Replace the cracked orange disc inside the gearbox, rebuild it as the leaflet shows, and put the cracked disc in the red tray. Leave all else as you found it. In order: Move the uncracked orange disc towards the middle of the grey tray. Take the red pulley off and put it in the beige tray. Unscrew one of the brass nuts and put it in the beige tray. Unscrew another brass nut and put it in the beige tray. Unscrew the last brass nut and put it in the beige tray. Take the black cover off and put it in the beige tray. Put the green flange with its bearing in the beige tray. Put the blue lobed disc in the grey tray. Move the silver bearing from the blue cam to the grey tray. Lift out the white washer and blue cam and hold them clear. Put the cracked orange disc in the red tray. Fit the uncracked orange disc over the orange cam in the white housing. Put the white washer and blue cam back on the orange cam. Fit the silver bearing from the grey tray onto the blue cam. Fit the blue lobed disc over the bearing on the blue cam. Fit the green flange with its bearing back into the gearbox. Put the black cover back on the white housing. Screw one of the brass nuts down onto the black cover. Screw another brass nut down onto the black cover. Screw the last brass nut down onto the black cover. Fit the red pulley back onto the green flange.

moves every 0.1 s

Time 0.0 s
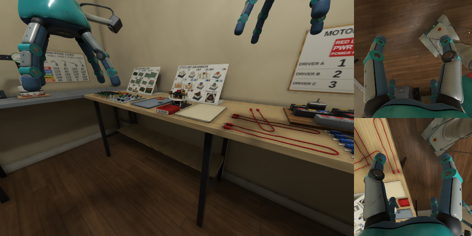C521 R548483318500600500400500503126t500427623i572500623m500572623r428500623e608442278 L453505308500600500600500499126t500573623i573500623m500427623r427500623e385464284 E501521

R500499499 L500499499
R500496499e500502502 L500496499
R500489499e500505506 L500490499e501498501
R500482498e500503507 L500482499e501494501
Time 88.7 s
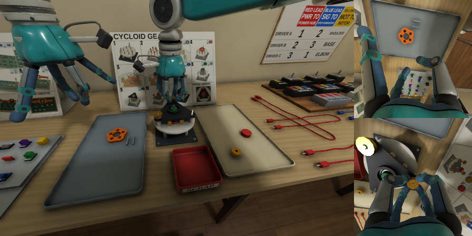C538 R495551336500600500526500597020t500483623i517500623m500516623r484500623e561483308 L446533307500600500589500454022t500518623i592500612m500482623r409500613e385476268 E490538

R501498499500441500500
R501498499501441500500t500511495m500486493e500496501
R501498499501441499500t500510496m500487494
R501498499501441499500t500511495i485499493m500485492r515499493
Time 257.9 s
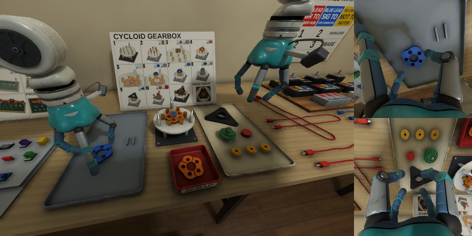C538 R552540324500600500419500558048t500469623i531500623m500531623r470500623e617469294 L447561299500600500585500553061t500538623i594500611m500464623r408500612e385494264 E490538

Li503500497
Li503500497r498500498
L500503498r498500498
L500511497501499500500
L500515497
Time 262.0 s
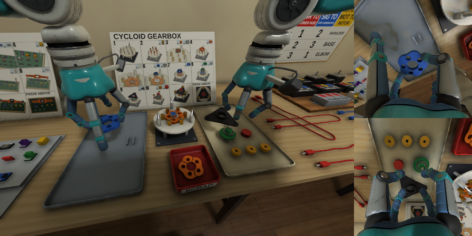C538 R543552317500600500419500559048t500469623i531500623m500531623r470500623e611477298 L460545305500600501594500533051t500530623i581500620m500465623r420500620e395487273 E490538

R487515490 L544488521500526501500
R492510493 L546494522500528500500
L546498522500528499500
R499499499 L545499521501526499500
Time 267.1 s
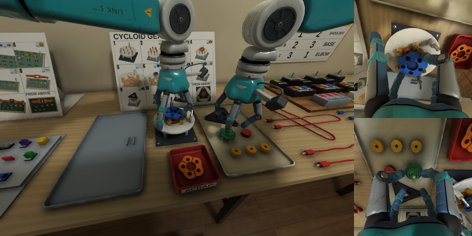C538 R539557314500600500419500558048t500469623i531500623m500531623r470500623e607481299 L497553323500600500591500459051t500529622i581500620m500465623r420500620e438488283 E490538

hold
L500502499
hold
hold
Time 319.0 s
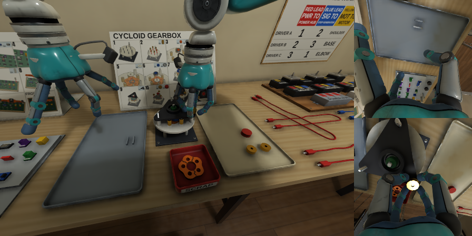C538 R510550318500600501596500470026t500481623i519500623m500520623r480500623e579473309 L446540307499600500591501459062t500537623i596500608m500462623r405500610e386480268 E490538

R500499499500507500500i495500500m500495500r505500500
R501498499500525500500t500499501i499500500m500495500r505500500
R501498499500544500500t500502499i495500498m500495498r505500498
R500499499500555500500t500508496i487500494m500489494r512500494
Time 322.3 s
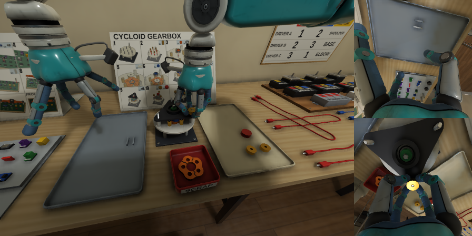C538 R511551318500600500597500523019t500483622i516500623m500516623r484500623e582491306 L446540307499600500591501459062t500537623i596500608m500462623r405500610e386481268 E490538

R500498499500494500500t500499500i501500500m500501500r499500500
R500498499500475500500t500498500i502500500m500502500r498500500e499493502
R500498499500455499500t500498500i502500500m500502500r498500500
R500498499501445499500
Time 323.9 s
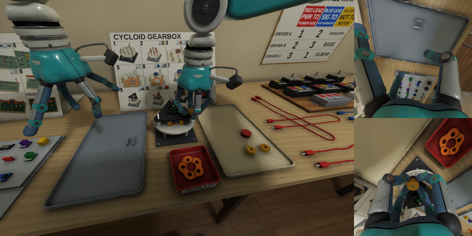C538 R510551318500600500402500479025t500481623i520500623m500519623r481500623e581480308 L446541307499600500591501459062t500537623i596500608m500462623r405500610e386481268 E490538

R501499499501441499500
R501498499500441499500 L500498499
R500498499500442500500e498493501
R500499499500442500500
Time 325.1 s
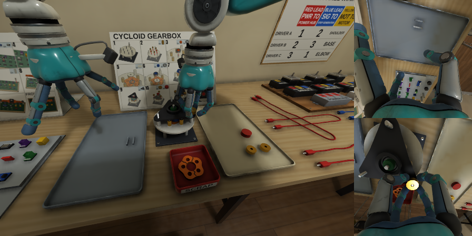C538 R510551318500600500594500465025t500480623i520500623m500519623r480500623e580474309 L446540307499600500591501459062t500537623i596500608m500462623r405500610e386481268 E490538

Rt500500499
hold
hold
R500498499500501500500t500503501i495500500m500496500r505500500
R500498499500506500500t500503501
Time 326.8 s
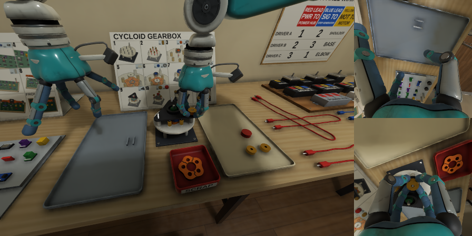C538 R510551318500600501412500453019t500483622i516500623m500516622r484500623e581478308 L446540307499600500591501459062t500537623i596500608m500462623r405500610e386481268 E490538

R501498499500559500500
R501498499500559500500
R501498499500558500500
R501498499500558501500
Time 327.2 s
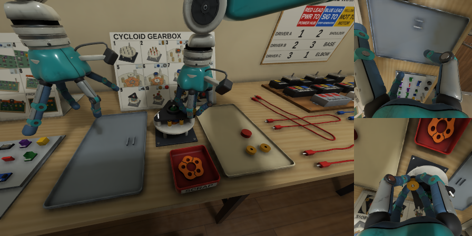C538 R510552318500600501408500539019t500483622i516500623m500516622r484500623e581481308 L446540307499600500591501459062t500537623i596500608m500462623r405500610e386481268 E490538

R501498499500558501500e502504499
R501498499500559500500
R501498499500559500500
R501498499500559501500
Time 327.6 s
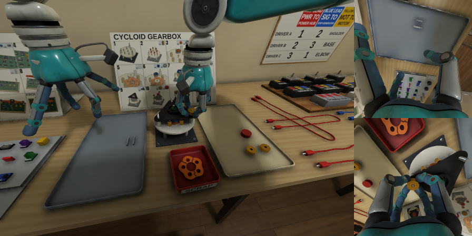C538 R510552318500600501472499596019t500483622i516500623m500516622r484500623e582484307 L446541307499600500591501459062t500537623i596500608m500462623r405500610e386481268 E490538

R501498499500558501500
R500498499500558500500e500505499
R500498499500559500500
R500498499500558500500
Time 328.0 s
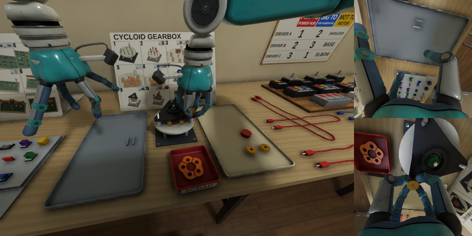C538 R510552318500600501547500588019t500483623i516500623m500516622r484500623e582487307 L446541307499600500591501459062t500537623i596500608m500462623r405500610e386481268 E490538

R500498499500559500500
R500498499500555500500e500506499
R500498499500533500500
R500498499500512500500
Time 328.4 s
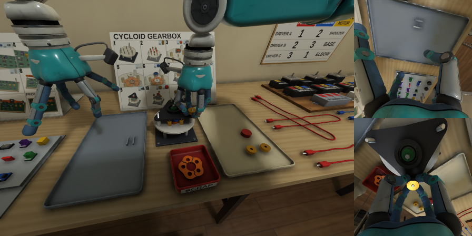C538 R510551318500600500597500524019t500483623i516500623m500516622r484500623e582489306 L446540307499600500591501459062t500537623i596500608m500462623r405500610e386481268 E490538

hold
hold
R500498499500498500500t500509495i485500492m500486493r515500492
R500498499500493500500t500503499i495500498m500495498r505500498
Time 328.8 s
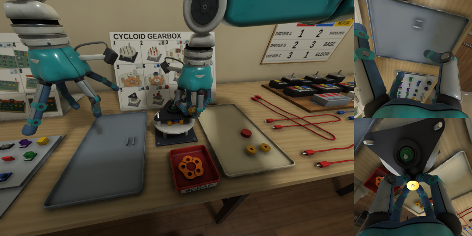C538 R510551318500600500597500523019t500483623i516500623m500516622r484500623e582490306 L446540307499600500591501459062t500537623i596500608m500462623r405500610e386481268 E490538

R500498499500475500500t500499500i501500500m500501500r499500500
R500498499500456500500t500498500i502500500m500502500r498500500
R500499499500445500500t500498500i503500500m500503500r498500500
R500499499500442500500e499490502
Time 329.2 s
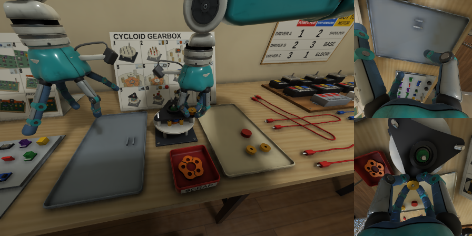C538 R510551318500600500569500572024t500481623i519500623m500519623r481500623e582488306 L446540307499600500591501459062t500537623i596500608m500462623r405500610e386481268 E490538

R500499499500442500500
R501499499500442500500
R501498499501442499500i502500500r498500500
R500499499501441499500e498491502
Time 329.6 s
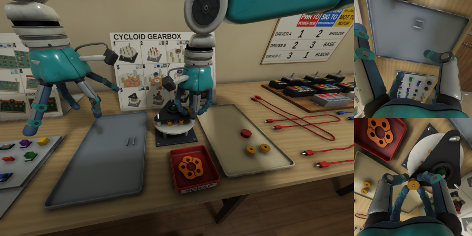C538 R511552318500600501488499599026t500480623i520500623m500520623r481500623e582485307 L446541307499600500591501459062t500537623i596500608m500462623r405500610e386481268 E490538

R500499499500441500500i501500500
R501498499500442500500t500499500m500501500
R500499499500442500500
R500499499500441499500e498494501
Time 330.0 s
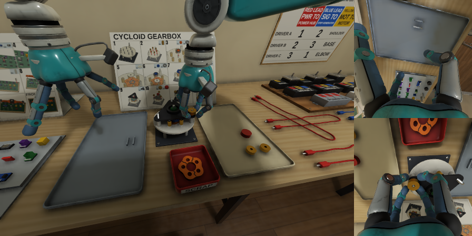C538 R510552318499600501416499554028t500479623i521500623m500520623r479500623e581482308 L446540307499600500591501459062t500537623i596500608m500462623r405500610e386481268 E490538

R500498499500441499500
R500498500500442500500
R500499499500441500500e499493501
R500499499501441500500
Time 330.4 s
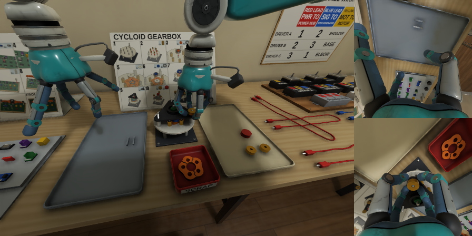C538 R510552318500600500402500480028t500479623i521500623m500520623r479500623e581479308 L446541307499600500591501459062t500537623i596500608m500462623r405500610e386481268 E490538

R500499499501441500500
R501499499500442499500
R501498499500442499500
R500498499500441500500e497494501
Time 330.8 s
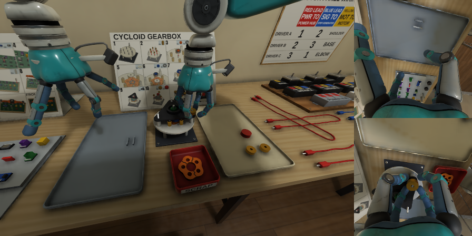C538 R511552318500600500464501407028t500479623i521500623m500520623r479500623e580477308 L446541307499600500591501459062t500537623i596500608m500462623r405500610e386481268 E490538

R500499499500441500500
R500499500500442500500
R500499499500442500500
R500499499501442500500e497494501
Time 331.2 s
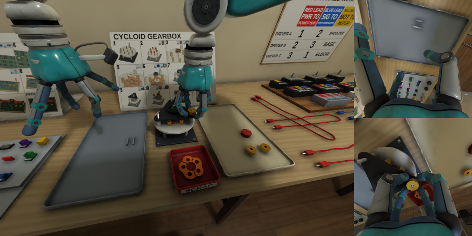C538 R510551318500600500549500413028t500479623i521500623m500520623r479500623e580475308 L446540307499600500591501459062t500537623i596500608m500462623r405500610e386481268 E490538

R500499499501441500500r499500500
R500498499500445500500
R501498499500466500500
R501499500500489500500
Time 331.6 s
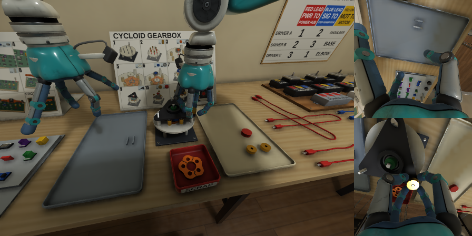C538 R510551318500600500595500468028t500479623i521500623m500520623r479500623e579473309 L446540307499600500591501459062t500537623i596500608m500462623r405500610e385480268 E490538

hold
hold
R500498499500501500500t500504500i496500500m500497500r504500500
R500498499500506500500t500505500i495500500m500496500r505500500
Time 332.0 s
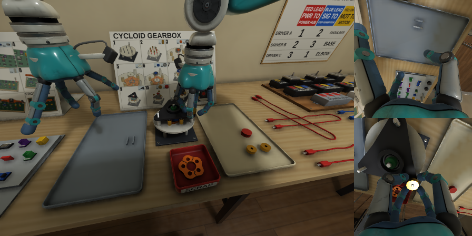C538 R510551318500600500595500470028t500479623i521500623m500520623r479500623e579473309 L446540307499600500591501459062t500537623i596500608m500462623r405500610e386480268 E490538

R500499499500525500500t500505500i495500500m500496500r505500500
R500499499500545500500t500499500i495500500m500496500r505500500
R501499499500555500500t500502499i497500499m500499500r502500499
R501499499500558500500t500508496i490500495m500492496r509500495e499500500
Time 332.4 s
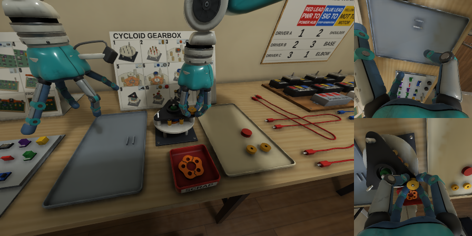C538 R510551318500600500563501423023t500481624i518500624m500517623r482500624e580475309 L446540307499600500591501459062t500537623i596500608m500462623r405500610e386480268 E490538

R500499499500559500500t500513494i484500491m500485492r516500491
R500499499500558500500t500515492i481500489m500482490r520500489
R501499499500558500500t500512494i484500491m500485492r517500491
R500498499500559500500
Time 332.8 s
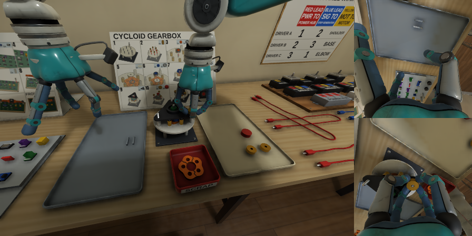C538 R510551318500600500480500402019t500483623i516500622m500516622r483500623e580476308 L446540307499600500591501459062t500537623i596500608m500462623r405500610e386480268 E490538

R500498499500559500500t500512494i484500492m500484492r518500491
R501498499500558500500t500513494i483500491m500483491
R501498499500558500500e502504499
R501499499500559500500t500513493i482500490m500482490r520500489
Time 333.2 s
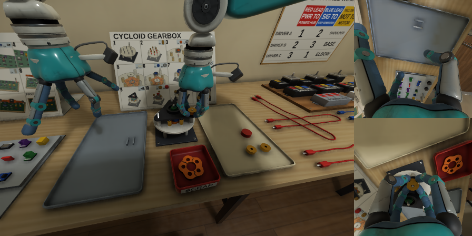C538 R510551318500600501418500443019t500484623i516500623m500516622r483500623e581478308 L446540307499600500591501459062t500537623i596500608m500462623r405500610e386480268 E490538

R501499499500559500500e500502500
R501498499500559500500
R501498499500559500500
R501498499500558501500
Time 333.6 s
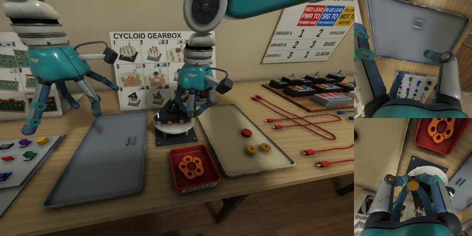C538 R510551318500600501408500539019t500484623i516500623m500516622r483500623e581480308 L446540307499600500591501459062t500537623i596500608m500462623r405500610e386480268 E490538

R501498499500558501500
R501498499500559500500
R501498499500559500500
R501499499500558500500e500504499
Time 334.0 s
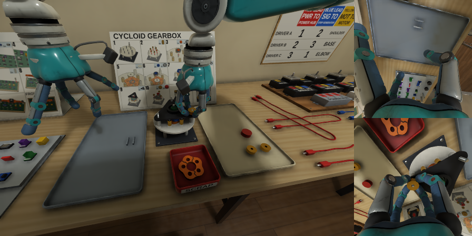C538 R510551318500600501472499596019t500484623i516500623m500516622r484500622e582484307 L446540307499600500591501459062t500537623i596500608m500462623r405500610e386480268 E490538

R501499499500558500500
R501498499500559500500
R501498499500559501500
R501499499500559501500
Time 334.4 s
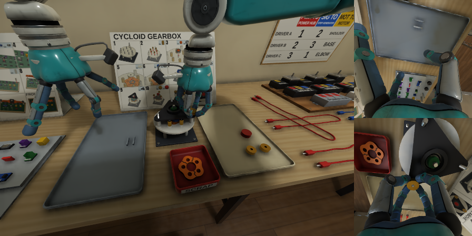C538 R510552318500600500547500588019t500484623i516500623m500516622r484500622e582487306 L446541307499600500591501459062t500537623i596500608m500462623r405500610e386481268 E490538

R500499499500559500500e501508498
R500499499500554500500
R500499499500535500500
hold
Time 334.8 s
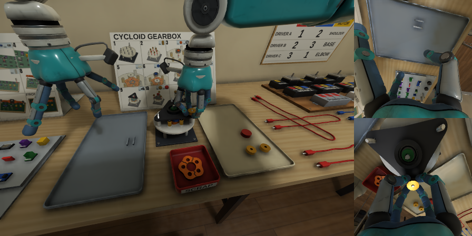C538 R510552318500600500597500524019t500484623i516500623m500516622r484500622e582490306 L446540307499600500591501459062t500537623i596500608m500462623r405500610e386481268 E490538

hold
hold
R501498499500499500500t500507498i490500496m500490496r510500496
R501498499500494500500t500499500i499500500m500499500r501500500
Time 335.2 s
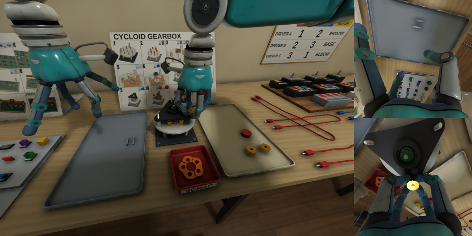C538 R510552318499600500597501524020t500483623i516500623m500516623r483500623e582490306 L446540307499600500591501459062t500537623i596500608m500462623r405500610e386481268 E490538

R500499499500476499500t500499500i501500500m500502500r499500500
R500499499501458499500t500498499i503500499m500503499r498500499e499492502
R500499498500448500500m500502499r498500499
R501499499500445500500t500499500i501500500m500501500
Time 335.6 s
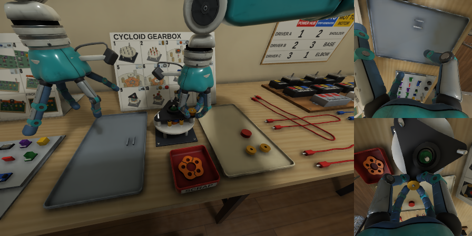C538 R510552318500600500564500577025t500481622i519500622m500519622r481500622e582488306 L446541307499600500591501459062t500537623i596500608m500462623r405500610e386481268 E490538

R501499500500445500500e499491502
R500499499500444499500
R500499499500445499500
R500499499500445500500
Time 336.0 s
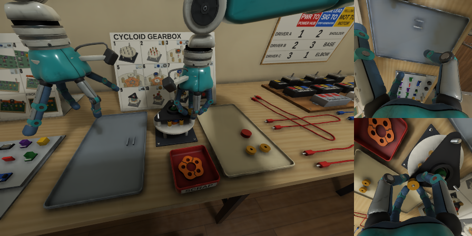C538 R510552318500600500486500599026t500481623i519500623m500520623r480500622e581484307 L446541307499600500591501459062t500537623i596500608m500462623r405500610e386481268 E490538

R501499499500444500500
R500499499500444500500i501500500e498491502
R500499499500444500500
R500499499500444500500
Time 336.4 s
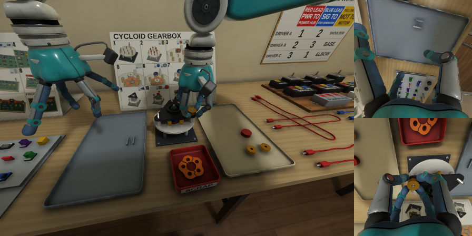C538 R510551318500600500416500555026t500481623i519500623m500519623r480500622e581481308 L446540307499600500591501459062t500537623i596500608m500462623r405500610e386481268 E490538

R500499499500445500500
R500499499501445500500
R500499499501444499500e498493501
R501499499500444499500
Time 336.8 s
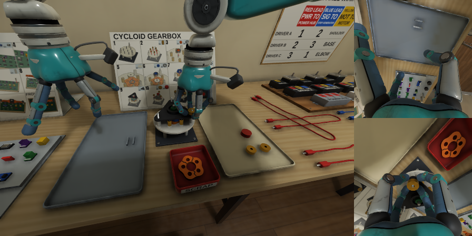C538 R510551318500600501403500474025t500481623i520500623m500519623r480500622e581479308 L446540307499600500591501459062t500537623i596500608m500462623r405500610e386481268 E490538

R500499499500445500500
R500499499500445500500
R501499499500444500500m500501500e497493501
R500499499500445500500
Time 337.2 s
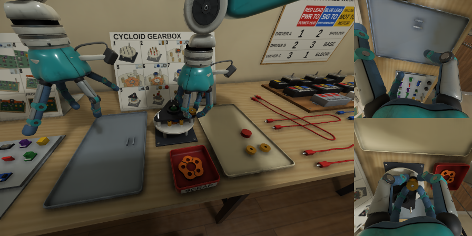C538 R510552318500600500445500416025t500481623i520500623m500519622r480500622e580477308 L446540307499600500591501459062t500537623i596500608m500462623r405500610e386481268 E490538

R500499500501444500500
R500499499501445500500
R501498499500445500500
R500498499500445500500
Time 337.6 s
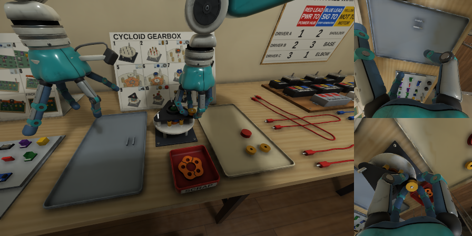C538 R511552319500600501535501406028t500478624i520500623m500520622r477500623e580476308 L446540307499600500591501459062t500537623i596500608m500462623r405500610e385481268 E490538

R497499497500444500500e496495501
R495500493500447500500t500503498r506500499
R499499497500467500500t500501499
R501499500500488500500
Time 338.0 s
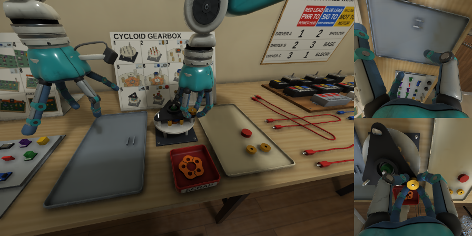C538 R510551318500600500582500443026t500480622i520500623m500520622r481500622e579474309 L446540307499600500591501459062t500537623i596500608m500462623r405500610e386480268 E490538

Rr500500501
Rr499500500
Rt500502501i497500501m500497501r502500501
R501499499500502500500t500503501i496500501r503500501
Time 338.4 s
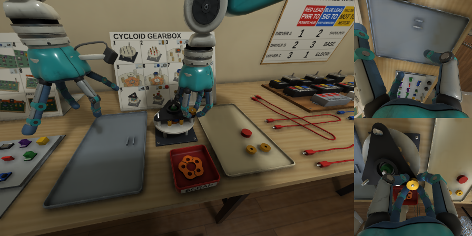C538 R510551318500600501582500443025t500481623i519500623m500519623r481500623e579474309 L446540307499600500591501459062t500537623i596500608m500462623r405500610e386480268 E490538

R500499499500506500500t500502500i495500500m500496500
R500500499500524500500t500499500i494500500m500495500r501500500
R501500499500544500500i499500499m500497500r499500500
R501500499500554500500t500508497i489500495m500491496r509500496
